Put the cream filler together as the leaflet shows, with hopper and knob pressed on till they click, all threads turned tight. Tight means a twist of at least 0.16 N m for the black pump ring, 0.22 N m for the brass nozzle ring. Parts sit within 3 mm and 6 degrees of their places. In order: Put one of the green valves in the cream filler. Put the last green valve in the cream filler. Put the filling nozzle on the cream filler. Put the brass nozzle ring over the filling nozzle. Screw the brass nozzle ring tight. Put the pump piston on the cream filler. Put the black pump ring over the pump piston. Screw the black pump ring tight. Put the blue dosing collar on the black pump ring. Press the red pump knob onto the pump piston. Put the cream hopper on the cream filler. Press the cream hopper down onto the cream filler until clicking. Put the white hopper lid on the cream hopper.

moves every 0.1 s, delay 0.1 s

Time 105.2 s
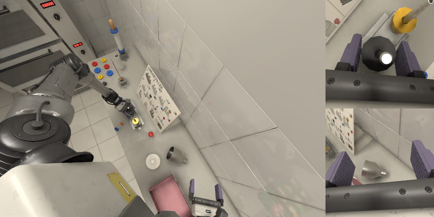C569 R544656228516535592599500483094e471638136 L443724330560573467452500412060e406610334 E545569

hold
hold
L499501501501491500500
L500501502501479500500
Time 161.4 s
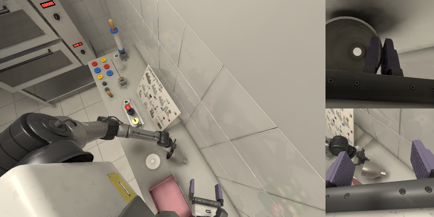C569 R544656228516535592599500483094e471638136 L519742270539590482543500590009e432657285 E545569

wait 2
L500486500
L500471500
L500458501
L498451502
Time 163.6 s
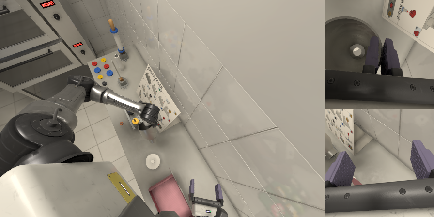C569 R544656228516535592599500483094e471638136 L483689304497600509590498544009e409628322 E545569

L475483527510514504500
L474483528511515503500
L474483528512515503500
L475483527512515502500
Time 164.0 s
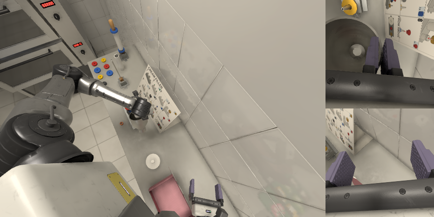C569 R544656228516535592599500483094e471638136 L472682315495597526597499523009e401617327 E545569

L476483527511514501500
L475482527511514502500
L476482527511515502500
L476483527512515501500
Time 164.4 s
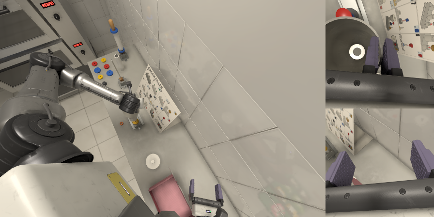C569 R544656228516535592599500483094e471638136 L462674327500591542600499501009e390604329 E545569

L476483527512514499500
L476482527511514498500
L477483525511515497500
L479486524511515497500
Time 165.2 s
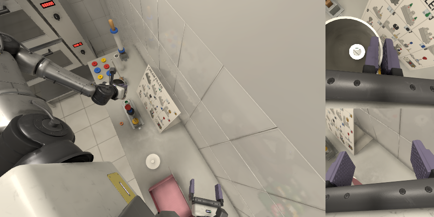C569 R544656228516535592599500483094e471638136 L444666347529571564591499459008e374575325 E545569

L491544510
L494550505
L498552502
L499549501
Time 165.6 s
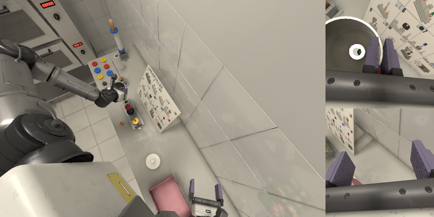C569 R544656228516535592599500483094e471638136 L441685351532569564590500456008e376585325 E545569

L499539500
L499526499
L499513500
hold
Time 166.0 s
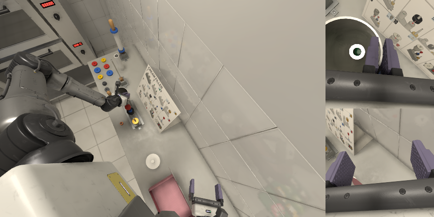C569 R544656228516535592599500483094e471638136 L441700351532570565590500456008e380599324 E545569

hold
hold
L501501499
L501502499
L501503499
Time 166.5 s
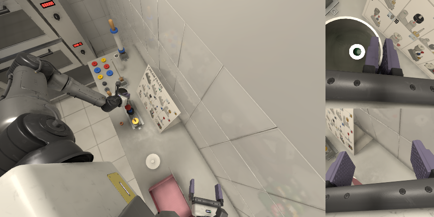C569 R544656228516535592599500483094e471638136 L441700351532570565590500456008e381600324 E545569

L500504500
L500504500
L500504500
hold
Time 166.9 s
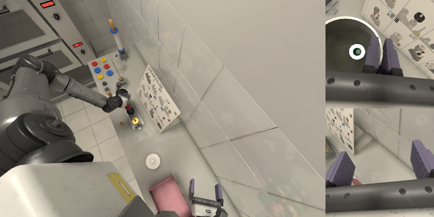C569 R544656228516535592599500483094e471638136 L441702350532570565590500456008e381601323 E545569

hold
hold
L500505500
L500509500
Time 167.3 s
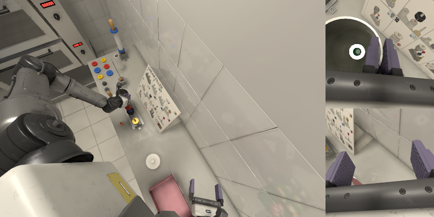C569 R544656228516535592599500483094e471638136 L441703350532570565590500456008e381602323 E545569

L500510500
L500506500
L499503500
hold
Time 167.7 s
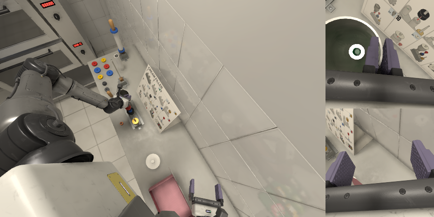C569 R544656228516535592599500483094e471638136 L441706351532570565590500456008e383605323 E545569

hold
L500501500500501500510
L500501500500500500508
hold
hold
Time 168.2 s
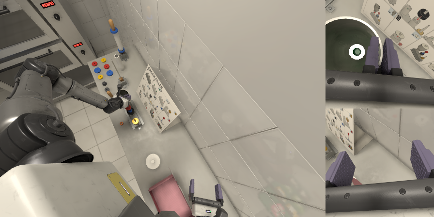C569 R544656228516535592599500483094e471638136 L441706351532570564590500456008e382605322 E545569

hold
hold
L500493500500500500507
L500482500
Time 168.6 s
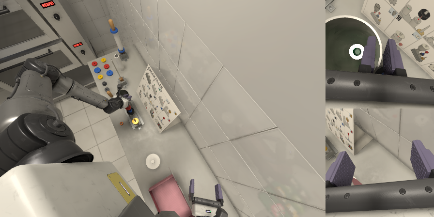C569 R544656228516535592599500483094e471638136 L441706351532569565590500456016e383605322 E545569

L492477505501500501540
L479482511501501500540
L473491513500501500540
L477500511500500500540
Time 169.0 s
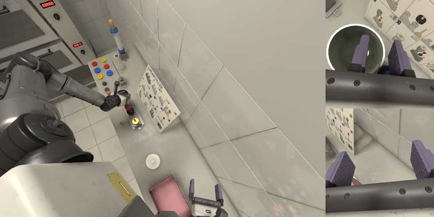C569 R544656228516535592599500483094e471638136 L439699352531569565590501456034e379597323 E545569

L488504507500499500536
hold
L499501500
hold
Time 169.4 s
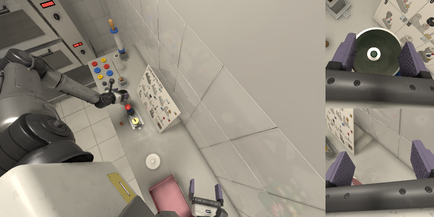C569 R544656228516535592599500483094e471638136 L431699356531569565590500456075e378595323 E545569

hold
hold
L500503500
L500506500
L500507500
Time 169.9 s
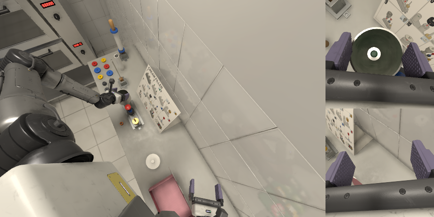C569 R544656228516535592599500483094e471638136 L430700356531569565590500456084e378595323 E545569

L500507499
L500510498
L500513498
hold
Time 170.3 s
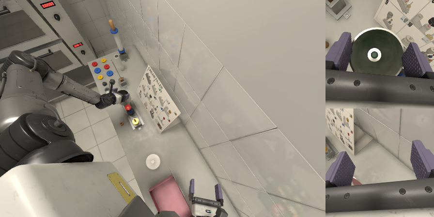C569 R544656228516534593599500483094e471638136 L431701356531568566590501456084e378597323 E545569

hold
hold
hold
hold
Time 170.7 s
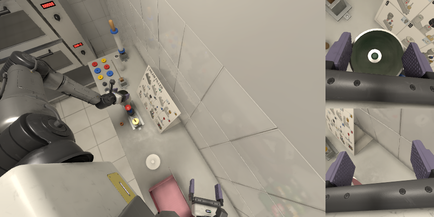C569 R544657228516534593599500483094e471638136 L431701356531568566590501456084e378597323 E545569

L500514495
L500516495e506509501
hold
hold
hold
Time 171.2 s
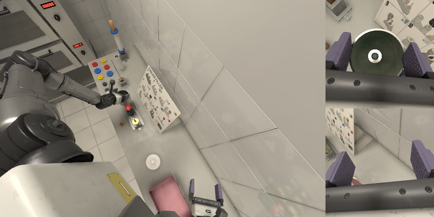C569 R544657228516534593599500483094e471638136 L430701356531568567590502456084e379597323 E545569

L500503495
L501490492497501500466
L506482479498503500500
L510482467500506500500
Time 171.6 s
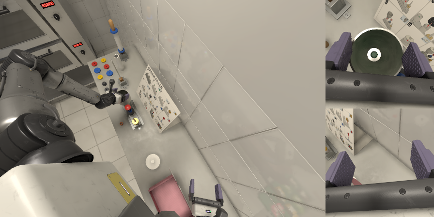C569 R544656228516535592599500483094e471638136 L431700356531569566590501456084e378595323 E545569

L514496455500508500500
L516509449500508500500
L518515448499508499500
L518515448500509499500
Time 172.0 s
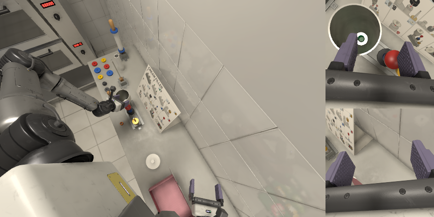C569 R544656228516535592599500483094e471638136 L436697338537569562585501447062e377595322 E545569

L517515448500509500500
L517516448500508500500
L518516450500508500500
L519516450500508500500e511532488
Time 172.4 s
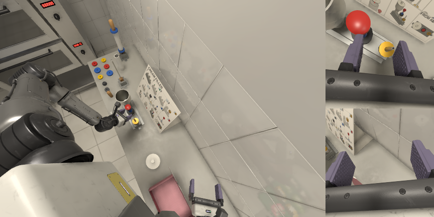C569 R544656228516535592599500483094e471638136 L443702319544569557579500438050e379608318 E545569

L522516451500508500500
L524516452500509500500
L524517452499510500500
L525517452499510500500
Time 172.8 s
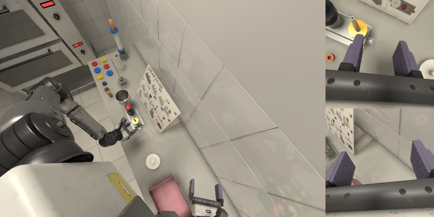C569 R544656228516535592599500483094e471638136 L453710295552569551570501428050e384622312 E545569

L527517453500510500500
L530517454500511500500
L531518456500511501500e526529482
L532518457499511501500
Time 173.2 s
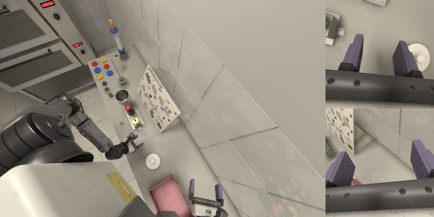C569 R544656228516535592599500483094e471638136 L464717275559569542558500418050e392635303 E545569

L533517458499510500500
L532518458500510500500
L530522461500510500500
L526526466499509500500
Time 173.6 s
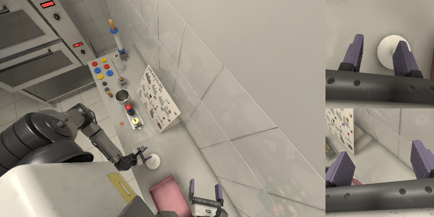C569 R544656228516535592599500483094e471638136 L476724260563570534547500411050e404647294 E545569

L516526479
L507522491500502500500
L501513499
hold
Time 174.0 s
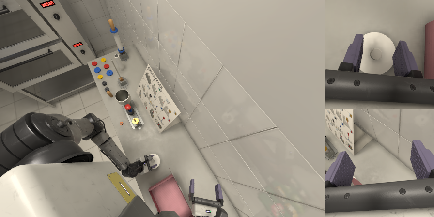C569 R544656228516535592599500483094e471638136 L486735248567570527537500407050e413653285 E545569

hold
L499500500
L500502500500500500490
L500512500e508503498
L500522500
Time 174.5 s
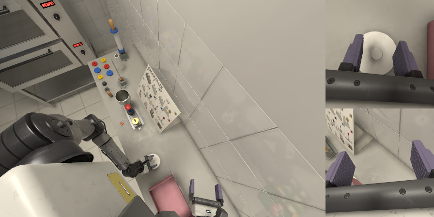C569 R544656228516535592599500483094e471638136 L486736248567570527537500407050e413654285 E545569

L501524500
L499521499499500501500
L499512500
hold
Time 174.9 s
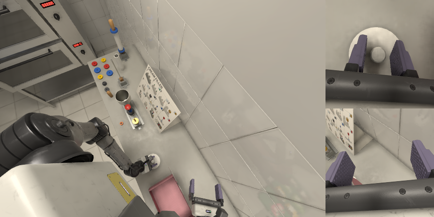C569 R544656228516535592599500483094e471638136 L486745247567570526537500407040e418656281 E545569

hold
L500500500500500500460
hold
hold
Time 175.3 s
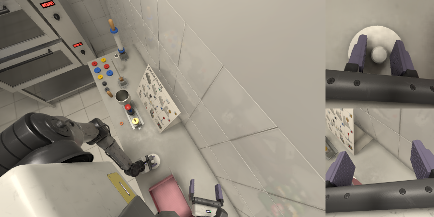C569 R544656228516535592599500483094e471638136 L486746248566570526537500407040e418656281 E545569

hold
hold
hold
hold
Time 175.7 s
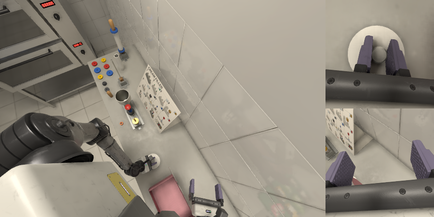C569 R544656228516535592599500483094e471638136 L486746248566570526537500407024e418656281 E545569

hold
L497488503500499500500
L493476509500497500500
L484471521500494500500
L477471530501492500500
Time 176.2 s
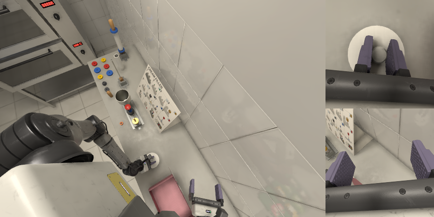C569 R544656228516535592599500483094e471638136 L484741249566570527539500408024e415654284 E545569

L473471536501490500500
L472472537500490499500
L472472537500489499500e473476525
L472472536500489500500
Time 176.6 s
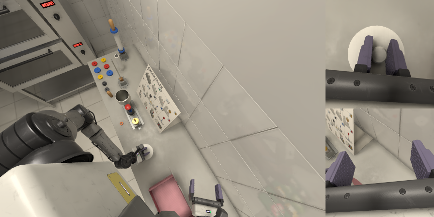C569 R544656228516535592599500483094e471638136 L472728265561570537552500415024e402646294 E545569

L473472537501489500500
L474472538501489500500
L475473539500489500500
L476473540500489500500
